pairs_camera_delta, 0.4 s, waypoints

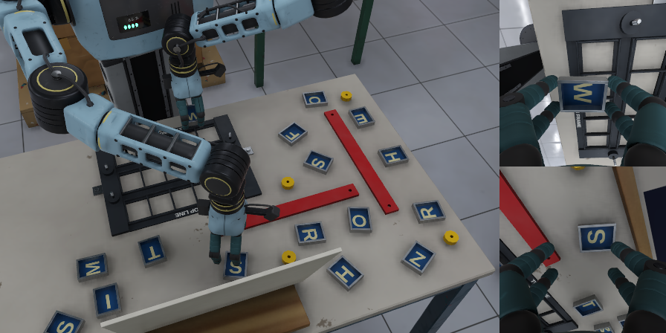R -38 143 957, 0 62 78, -12 78 -62, 65, tips 19 -41 131, 19 41 131, -19 41 131, -19 -41 131. L -142 -128 1173, 0 62 78, 26 76 -60, 55, tips 19 36 131, 19 -36 131, -19 -36 131, -19 36 131. Base. Camera 900, 0 -63 -78

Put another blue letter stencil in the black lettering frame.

R: position x=+1 y=-1 z=-1 rotation rx=-0.2 ry=-0.1 rz=+0.1 grip=+1 thumb thumb_x=+0 thumb_y=+0 thumb_z=+0 index index_x=+0 index_y=+0 index_z=+0 middle middle_x=+0 middle_y=-1 middle_z=+0 ring ring_x=+0 ring_y=+0 ring_z=+0 | L: position x=+1 y=-2 z=+1 rotation rx=-0.1 ry=+0.0 rz=+0.1 grip=-16 thumb thumb_x=+0 thumb_y=-2 thumb_z=+0 index index_x=+0 index_y=+4 index_z=+0 middle middle_x=+0 middle_y=+5 middle_z=+0 ring ring_x=+0 ring_y=-3 ring_z=+0 | base forward=+28 left=-37 turn_left=+3.4
